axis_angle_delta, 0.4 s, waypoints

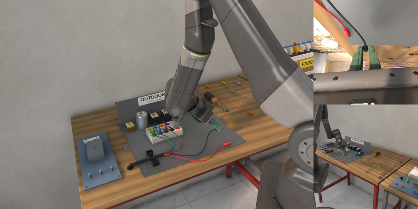R 337 -245 838, -51 -39 -76, 71 -70 -12, 11. Base. Camera 168 496 1333, 43 -78 -46, -89 -44 -10

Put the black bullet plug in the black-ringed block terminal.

position: 9.0 1.2 2.7; rotation: 0.87 -0.25 -0.42 31.2; gripper: 0.0
base: 0.0 0.0 0.0
